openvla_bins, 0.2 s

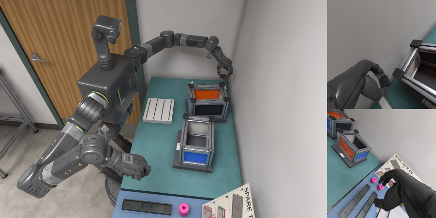R -104 239 801, 3 71 70, 99 -10 6, 43, tips 15 18 124, 24 75 126, 6 76 125, -10 40 66, -22 39 59. L 389 -220 1385, 4 71 70, -90 -28 34, 27, tips 15 -24 124, 23 -66 125, 6 -66 125, -10 -43 56, -22 -42 51. Base. Camera 1904, -3 -71 -70

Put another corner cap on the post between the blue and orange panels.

128 128 128 128 128 128 114 128 128 128 128 128 128 128 128 128 128 128 128 128 128 128 115 151 92 130 146 145 34 128 128 128 128 128 128 128 128 128 128 128 128 128 128 128 128 128 128
